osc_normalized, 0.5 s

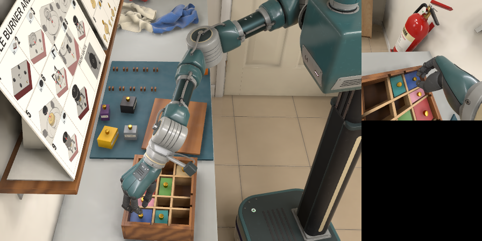R 632 237 95, 5 0 -100, 86 51 5, 10, tips 15 34 125, 24 57 125, 7 62 126, -10 40 61, -21 38 57. Base. Camera 648 893 1043, -13 -70 -70, -98 19 0

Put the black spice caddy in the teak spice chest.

[-0.017, -0.718, 0.048, 0.041, -0.038, 0.068, 0.60, 0.000, -0.012, 0.000, -0.007, 0.020, 0.000, 0.000, -0.001, 0.000, 0.001, 0.002, 0.022, -0.003, 0.002, 0.006, 0.000, 0.000, 0.000]
